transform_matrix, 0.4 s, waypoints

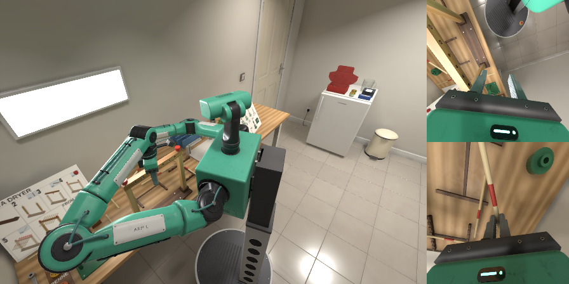R 695 -104 983, 2 -2 -100, 99 11 2, 9. L 323 193 1271, -1 1 -100, -64 77 1, 50. Base. Camera -123 635 1865, 30 -75 -59, -93 -36 -2
right matrix: -0.109 0.994 0.020 0.695 0.994 0.109 -0.021 -0.104 -0.023 0.018 -1.000 0.983; gripper: 0.009
left matrix: -0.766 -0.643 -0.009 0.323 -0.643 0.766 0.008 0.193 0.002 0.012 -1.000 1.271; gripper: 0.050
base: 0.000 0.000 0.000

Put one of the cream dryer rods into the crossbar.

right matrix: -0.523 0.852 0.025 0.669 0.852 0.523 -0.024 -0.120 -0.033 0.009 -0.999 1.069; gripper: 0.000
